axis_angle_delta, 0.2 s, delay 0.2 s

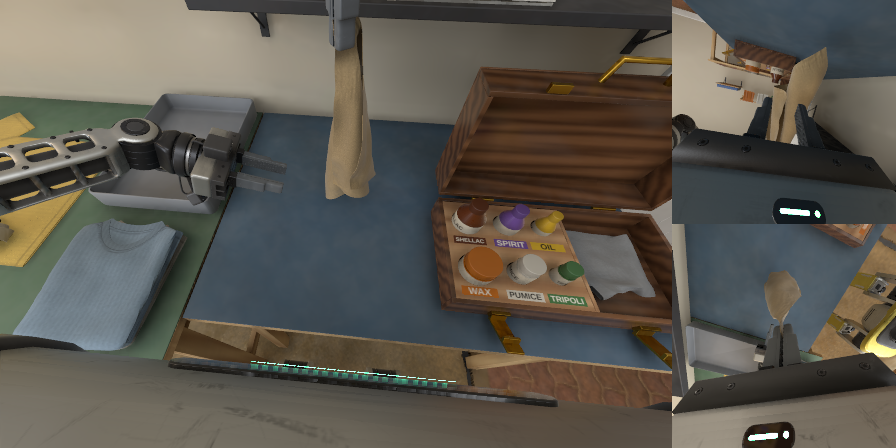R 422 27 362, 1 0 -100, -84 -54 0, 2. L 407 134 147, 5 -95 -32, 100 6 -1, 33. Base. Head 5 58. Camera 109 6 486, 53 5 -85, 9 -100 0

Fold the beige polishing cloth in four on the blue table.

right position: 0.0 0.0 0.0; rotation: 0.02 -0.05 -1.00 0.1; gripper: 0.0
base: 0.0 0.0 0.0
